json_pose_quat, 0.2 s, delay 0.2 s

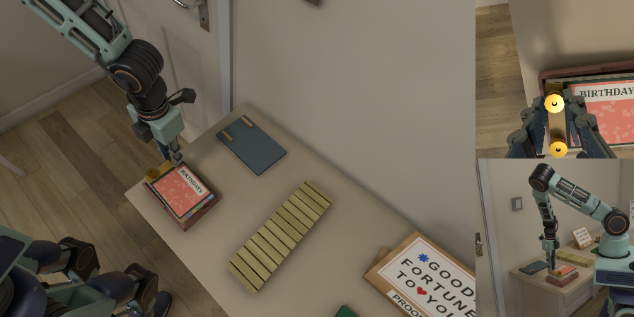R 385 -186 97, 1 1 -100, -28 -96 -1, 23. Base. Camera 108 -460 676, 49 17 -86, 35 -94 2
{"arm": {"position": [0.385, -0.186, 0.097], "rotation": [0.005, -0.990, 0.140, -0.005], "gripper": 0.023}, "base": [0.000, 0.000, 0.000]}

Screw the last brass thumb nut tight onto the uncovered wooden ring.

{"arm": {"position": [0.385, -0.186, 0.098], "rotation": [0.005, -0.991, 0.137, -0.004], "gripper": 0.038}}
